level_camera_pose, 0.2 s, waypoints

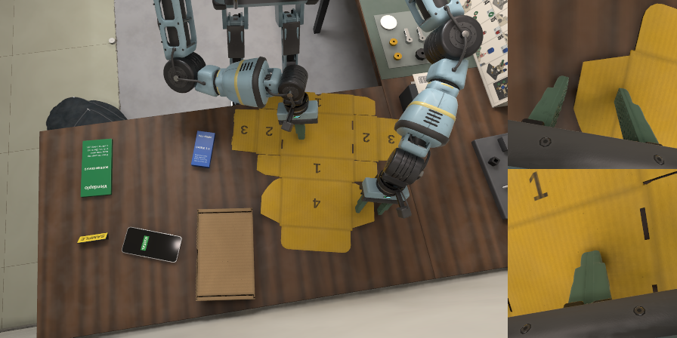R 156 991 381, 22 92 -33, -97 25 6, 0. L 341 978 150, -11 93 -35, -99 -9 7, 55. Base. Camera 1008, 1 96 26, 100 -1 0
R539748345522592467403525506000 L585745287489593465401491507055 B500500500

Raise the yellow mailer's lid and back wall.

R539750346522592468403525506000 L584745287
